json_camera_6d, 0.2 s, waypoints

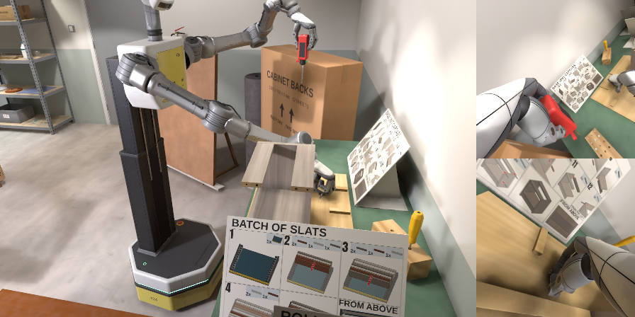R 339 146 1368, -6 96 29, 88 19 -43, 0, tips 18 42 122, 19 59 123, 7 48 71, -11 45 63. L 298 -511 1542, 1 91 42, -85 -22 48, 35, tips 14 -25 134, 19 -77 135, 4 -76 135, -13 -64 129. Base. Camera 1509, -3 -89 -45
{"right": {"position": [0.339, 0.146, 1.368], "rotation": [0.465, -0.230, 0.855, 0.883, 0.187, -0.430], "gripper": 0.000, "thumb": [0.018, 0.042, 0.122], "index": [0.019, 0.059, 0.123], "middle": [0.007, 0.048, 0.071], "ring": [-0.011, 0.045, 0.063]}, "left": {"position": [0.298, -0.511, 1.542], "rotation": [-0.531, 0.361, -0.767, -0.847, -0.219, 0.484], "gripper": 0.035, "thumb": [0.014, -0.025, 0.134], "index": [0.019, -0.077, 0.135], "middle": [0.004, -0.076, 0.135], "ring": [-0.013, -0.064, 0.129]}, "base": [0.000, 0.000, 0.000]}

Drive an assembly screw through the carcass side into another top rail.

{"right": {"position": [0.339, 0.147, 1.368], "rotation": [0.464, -0.230, 0.855, 0.884, 0.187, -0.429], "gripper": 0.000, "thumb": [0.018, 0.048, 0.120], "index": [0.020, 0.055, 0.121], "middle": [0.007, 0.048, 0.070], "ring": [-0.011, 0.046, 0.062]}, "left": {"position": [0.298, -0.512, 1.541], "rotation": [-0.531, 0.362, -0.766, -0.847, -0.219, 0.484], "gripper": 0.020, "thumb": [0.014, -0.075, 0.110], "index": [0.021, -0.043, 0.122], "middle": [0.005, -0.056, 0.127], "ring": [-0.012, -0.066, 0.130]}, "base": [0.000, 0.000, 0.000]}
